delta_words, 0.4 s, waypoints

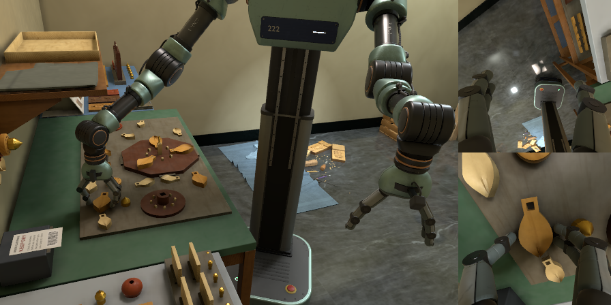R -371 689 935, 0 100 -1, 100 0 1, 60, tips 0 -39 145, 12 39 146, -12 38 146. L 349 458 568, 0 100 0, -98 0 19, 126, tips 0 75 145, 12 -74 147, -12 -74 147. Base. Camera 720, 2 47 88, 100 -5 0

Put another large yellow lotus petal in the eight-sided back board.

R down 1 tipaway 0 close 5t500504500i500496500m500496500 L right 0 tipaway 0 B500500500
